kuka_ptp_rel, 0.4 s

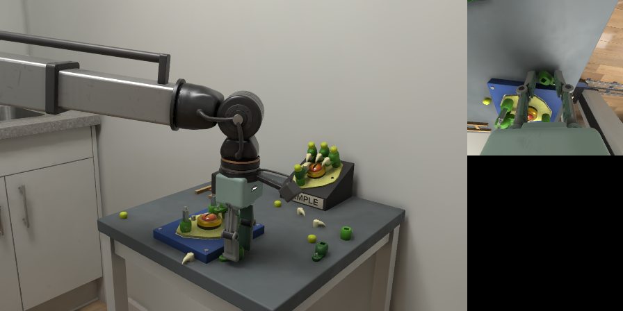R joints 56 83 171 167 0 -83 23, 498 -652 25, 0 0 -100, -98 -19 0, 35. Torso joints 709. Base. Camera 1 -1083 366, 72 64 -27, 67 -74 1

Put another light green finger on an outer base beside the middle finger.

GRIP(13.6)
